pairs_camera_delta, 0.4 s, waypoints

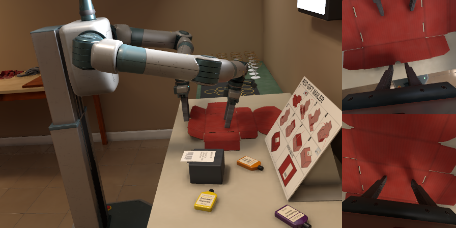R 266 35 1556, -14 91 38, -12 37 -92, 88. L 77 15 1601, 12 94 31, -14 32 -94, 41. Base. Camera 632, -11 -93 -36

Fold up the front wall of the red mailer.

R: position x=-4 y=+10 z=+3 rotation rx=+0.3 ry=-0.5 rz=+0.8 grip=+1 | L: position x=+62 y=-38 z=-26 rotation rx=+1.2 ry=+2.2 rz=-10.6 grip=-1 | base forward=+0 left=+0 turn_left=+0.0
